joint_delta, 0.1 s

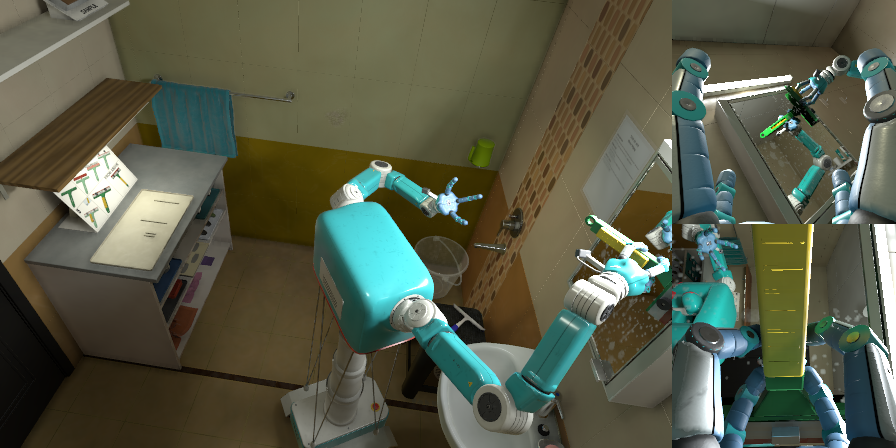R joints 124 113 -67 99 -77 52 -122, 393 -495 901, 98 19 2, 12 -69 71, 38, tips 0 -25 121, 26 0 122, 0 26 122, -26 0 121. L joints 59 53 -57 124 -122 -42 -67, 336 27 664, -11 -70 70, -99 6 -9, 126, tips 0 73 123, 73 0 123, 0 -73 123, -73 0 123. Torso joints 660. Base. Camera -512 -802 1541, 32 66 -68, 92 -37 7

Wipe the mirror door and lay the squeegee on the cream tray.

R494488497494491492504486t500529483i462494474m497462474r540495469 L501500499498499499502500t500500500i500500500m500500500r500500500 B500500500
